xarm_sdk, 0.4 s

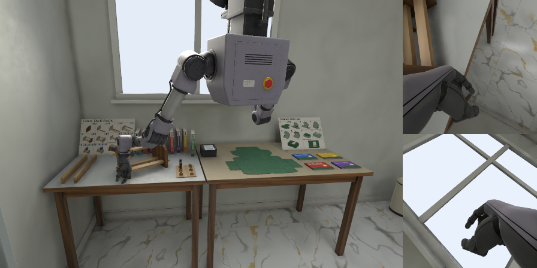R 578 -315 1440, 78 -12 -61, 63 11 77, 11, tips 15 28 124, 22 65 125, 5 43 74, -11 40 66, -27 38 59. L 384 526 836, -41 53 -74, -55 50 67, 15, tips 15 -25 125, 22 -68 126, 5 -43 74, -11 -40 66, -27 -38 60. Base. Camera -796 518 1438, 89 -36 -28, -37 -93 2
right.set_servo_cartesian([577.7, -314.7, 1439.7, 128.5, 9.1, 88.6])
right.set_gripper_position(100)
right.move_thumb(14.8, 27.8, 124.1)
right.move_index(22.1, 65.2, 125.1)
right.move_middle(5.0, 43.2, 73.8)
right.move_ring(-11.3, 39.8, 65.8)
right.move_little(-27.0, 37.6, 59.2)
left.set_servo_cartesian([384.1, 526.1, 835.9, 137.8, 5.0, -136.8])
left.set_gripper_position(136)
left.move_thumb(14.9, -25.2, 124.8)
left.move_index(22.3, -67.7, 125.8)
left.move_middle(5.0, -43.2, 73.8)
left.move_ring(-11.3, -39.9, 65.9)
left.move_little(-27.1, -37.7, 59.6)
base.move(0.0, 0.0, 0.0)

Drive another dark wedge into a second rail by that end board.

right.set_servo_cartesian([577.7, -314.7, 1439.8, 128.5, 9.1, 88.6])
right.set_gripper_position(106)
right.move_thumb(14.9, 28.2, 124.1)
right.move_index(22.0, 65.1, 125.1)
right.move_middle(5.0, 43.2, 73.9)
right.move_ring(-11.4, 39.8, 65.8)
right.move_little(-27.4, 37.9, 59.5)
left.set_servo_cartesian([374.5, 495.7, 834.3, 131.3, -6.4, -160.8])
left.set_gripper_position(132)
left.move_thumb(15.0, -25.1, 124.7)
left.move_index(22.1, -67.8, 125.8)
left.move_middle(5.0, -43.1, 73.7)
left.move_ring(-11.3, -39.9, 66.0)
left.move_little(-27.3, -37.7, 59.7)
base.move(0.0, -0.1, 0.0)
